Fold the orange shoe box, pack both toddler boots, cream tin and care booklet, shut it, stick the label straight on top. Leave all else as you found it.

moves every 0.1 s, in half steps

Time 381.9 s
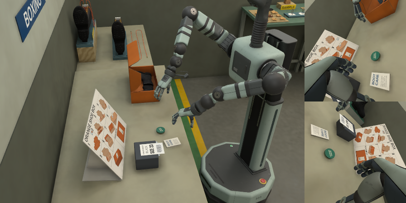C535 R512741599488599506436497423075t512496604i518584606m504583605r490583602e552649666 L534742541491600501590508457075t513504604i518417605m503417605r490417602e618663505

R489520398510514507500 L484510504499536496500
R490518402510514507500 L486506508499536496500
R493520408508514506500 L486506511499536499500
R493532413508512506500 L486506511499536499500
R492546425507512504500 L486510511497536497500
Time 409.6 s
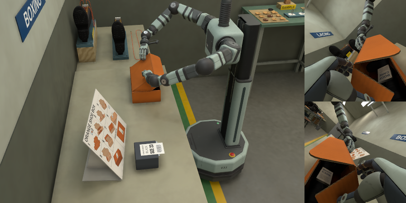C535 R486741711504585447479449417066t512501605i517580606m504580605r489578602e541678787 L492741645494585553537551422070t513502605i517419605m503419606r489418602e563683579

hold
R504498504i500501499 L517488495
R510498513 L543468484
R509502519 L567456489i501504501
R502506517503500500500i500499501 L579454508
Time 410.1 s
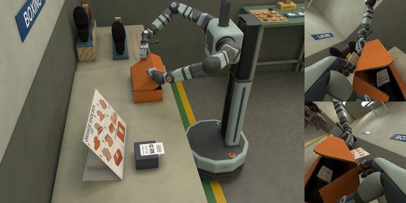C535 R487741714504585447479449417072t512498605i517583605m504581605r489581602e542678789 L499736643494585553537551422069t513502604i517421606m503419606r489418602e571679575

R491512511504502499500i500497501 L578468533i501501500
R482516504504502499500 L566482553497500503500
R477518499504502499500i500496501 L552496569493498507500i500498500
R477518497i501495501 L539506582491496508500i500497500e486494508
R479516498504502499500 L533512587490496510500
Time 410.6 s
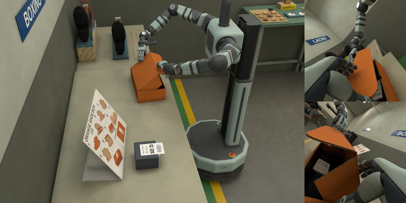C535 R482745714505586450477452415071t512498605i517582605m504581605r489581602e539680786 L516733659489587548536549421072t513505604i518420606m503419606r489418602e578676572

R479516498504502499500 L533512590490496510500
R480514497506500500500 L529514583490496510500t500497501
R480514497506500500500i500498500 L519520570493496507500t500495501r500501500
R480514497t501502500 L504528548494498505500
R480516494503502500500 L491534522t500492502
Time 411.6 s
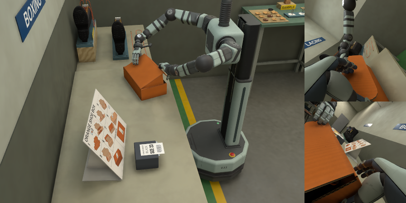C535 R474750715505588453476456414072t509496604i518580605m504581605r489581602e534687780 L517747676481587545534549419076t511508603i518420606m504419606r493414600e562680581

Rt507505501 L475530499503498500500
R506498492i500499500 L473530498504496502500
R507498490500498503500t509505502 L473530498506496500500t502481503i500503500m499502500
R510500490500498506500t510505502 L476530498506494500500t503477503i500505500m499503500
R512502489500496506500 L480528499t503476503
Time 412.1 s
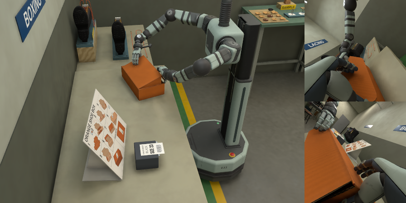C535 R473751715504588453478455414073t509496604i517580605m504581605r489581602e534688779 L514752676479584549531554421074t509509603i517425607m505421605r496413600e560686582

R513504488498496504500t511507502i500499501 L484528501t504479503i500502500
R513504488498496504500 L486526502499494496500t505484503i500498500m498500500
R513506488500496506500i501498501 L489526502t505488503i500496500
R510506488500496506500t510507501 L491526503t505490502i500495499m498498500
R510506488500496506500t509507501m500499500 L493524501t505491502i500496499
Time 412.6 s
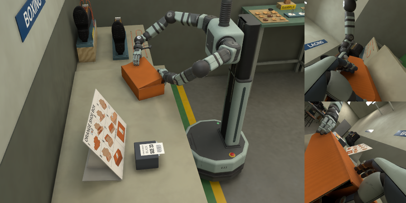C535 R474753715504586450484451414071t514498605i517582605m504582605r489581602e534692779 L514756676479584550530554422073t507508603i517423606m506422605r497411599e558689583

R510506488501496504500i502497500 L496520501
R510506488501496504500t506505501 L496518501t505492503i500498500
R510508488501494504500t505504501i502496500 L497516500t505493502i500498500m498498500
R510506488t504504501 L497516500
R510502488503498503500t503503501m500498500 Lt506488503i500501500m498499500
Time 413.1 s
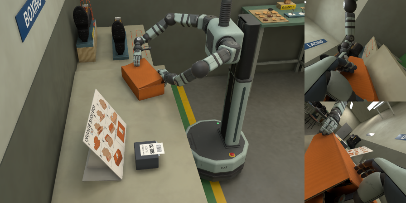C535 R474755715503586448489449415070t517500605i517582605m503582605r489581602e533695778 L515758676479584549531554422076t507509603i517420606m505421606r496411599e558690583

Rt501503501i502495501 Lt506484503i500504500m498501500
hold
Rt500502501 Lt505486503i500502500
Rm501497500 Lt505489503i500499500m498500500
Rt499502501i501494502 L499506501t505491502i500498500m498499500
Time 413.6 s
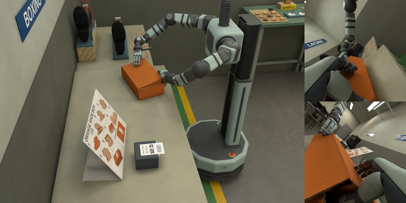C535 R474755715503585448489448415071t516499605i518582605m503582605r489581602e533696779 L515758676479584549531554422073t507508603i517423606m505421605r495411599e558690583

L515492508t505492502i500497500e504504496
Rt498502500 L536478515t505492502m499498500
L553474521
R509498489t498501500i500493501 L562474524
R514500492507506502500t499500500i498493501 L564476524t502491502i500501500m500501500
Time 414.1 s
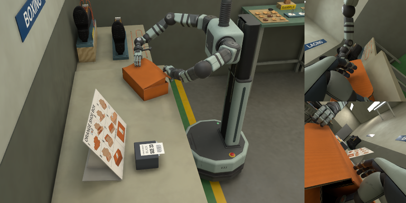C535 R475755714503585448490449415068t514500605i520581606m504580605r489581602e533695779 L527753680479585548534553422072t511505604i517420606m503420605r490424602e561688581

R521500494504512502500 L559480522t503496501i500499500m500499500r500495500
R530502494504516502500t499499500m499499501 L536486512t503497501
R536504494503518500500t499498500i498494500m499501500 Lt502497501m500499500
R540504493503520500500i498494500
R541504494503522500500t500497500m500502500
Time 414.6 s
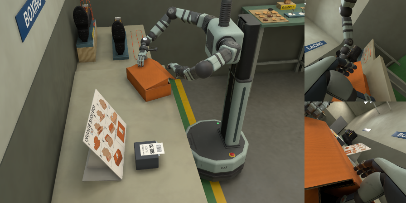C535 R482755713497586449480449416067t512500605i518580605m503580605r489581602e537686784 L533750682479585548534553422069t514501605i517419606m503419605r490419602e562688580

R540504493503520500500t500497499m500501500e525478529 Lt499501500
R538504494503520500500e522484526
R533504494503516500500t499496499
R528504495503514500500i499496501
R518504496t499495499
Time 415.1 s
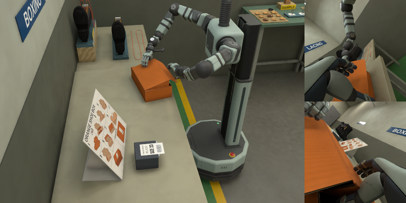C535 R490755712489586450467450420067t513500605i518579606m503581605r489581602e542682790 L533750682479585549534553422070t513502605i517419606m503419605r490419602e562688580

Rt499495499
Rt499494499i499497500
hold
Rt499493499
Ri499498501
Ri499498500 L502494511
Rt500493498 L505484528
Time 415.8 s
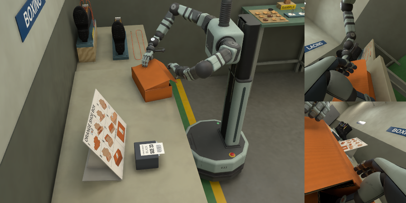C535 R490755712489586450467450420069t513499605i517580606m503581605r489581602e542681790 L533750683479585549534553422070t513502605i517419606m503419605r490419602e562688580

R501500499503502497500i500498500 L509476541
R501494499505502490500t499493498 L509474544
R500486497508502485500t498492498i500499501 L507474543
R499478496508502482500 L505470540
R496474496509500478500 L499468537
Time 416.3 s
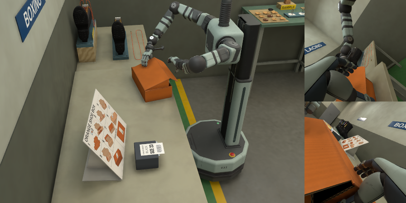C535 R490753712496588453463455419074t512494603i517580606m503581605r489581602e542678789 L534745693479585548534553422070t513502605i517419606m503419605r490419602e554684588

R495472494509500475500i500499500 L493464534
R492474494509500475500t501501501 L488462531
R492478494508500476500t501503501i501499500 L486460529
R493480496508500479500t502504502 L485460528
R496484496506500483500t502506502 L485460525
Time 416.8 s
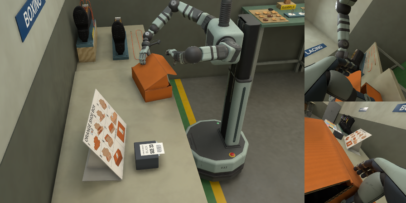C535 R488747711516590459454470416076t511492603i518580606m503581605r489581602e540672784 L531735702479585549534553422070t513502605i517419606m503419605r490419602e550674596

R499488496503500489500t502506502 L490470518
R500494497t502507501i500499500
L501496501
Rt501506501
Rt501505501
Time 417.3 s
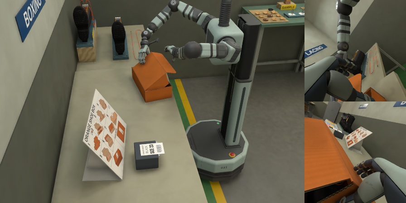C535 R488745711522589461452475416072t513497604i518581605m503581605r489581602e539672783 L529730705479585549534553422070t513502605i517419606m503419605r490419602e549670599

Rt501505501
hold
L502502496
hold
Rt500504500i499499500
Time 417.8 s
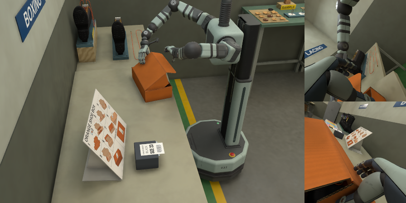C535 R488745711522589461453475416070t513498605i518581605m503581605r489581602e540672783 L529731705479585549534553422070t513502605i517419606m503419605r490419602e549671599

hold
hold
R493492513 L500500503499494501500
R481486526501500501500i500498500 L497502506496490501500
R471488533504498504500t500502500 L496504507494488503500
